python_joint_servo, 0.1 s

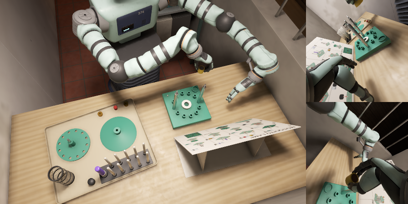R joints 96 18 -50 85 92 -97 60, 506 142 225, -1 -1 -100, 64 77 -1, 22, tips 13 21 104, 20 55 106, 6 55 105. L joints 80 48 -48 40 139 -102 -45, 648 273 100, 0 0 -100, -14 99 0, 81, tips 13 10 103, 18 -89 104, 3 -90 105. Torso joints 190. Base. Camera 905 -325 1000, -41 22 -89, 49 87 -1
right.servo_j([1.676, 0.318, -0.880, 1.484, 1.612, -1.685, 1.053])
right.gripper.move(0.022)
right.move_thumb(0.013, 0.021, 0.104)
right.move_index(0.020, 0.055, 0.106)
right.move_middle(0.006, 0.055, 0.105)
left.servo_j([1.397, 0.830, -0.844, 0.700, 2.433, -1.774, -0.790])
left.gripper.move(0.081)
left.move_thumb(0.013, 0.010, 0.103)
left.move_index(0.018, -0.089, 0.104)
left.move_middle(0.003, -0.090, 0.105)
torso.move(0.190)
base.move(0.000, 0.000, 0.000)

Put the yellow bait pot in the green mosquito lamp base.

right.servo_j([1.575, 0.290, -0.925, 1.504, 1.485, -1.600, 1.024])
right.gripper.move(0.007)
right.move_thumb(0.014, 0.029, 0.102)
right.move_index(0.020, 0.050, 0.104)
right.move_middle(0.006, 0.052, 0.104)
left.servo_j([1.398, 0.831, -0.844, 0.703, 2.433, -1.773, -0.788])
